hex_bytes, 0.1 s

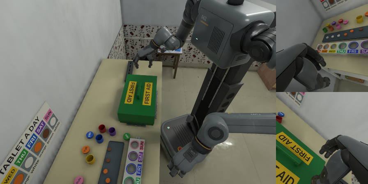R 21 584 778, -2 100 -1, -100 -2 3, 60, tips 17 8 123, 27 85 124, 6 85 125, -13 40 67. L 143 639 203, 0 100 0, 80 0 60, 29, tips 17 -24 124, 26 -70 125, 6 -69 125, -13 -40 66. Base. Camera 833, -2 73 69, 100 2 0

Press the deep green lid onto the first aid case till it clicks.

800800800800800800609800800800800800800800800800800800800800800800800800800B2B800800800800800800800800800800800800800800800
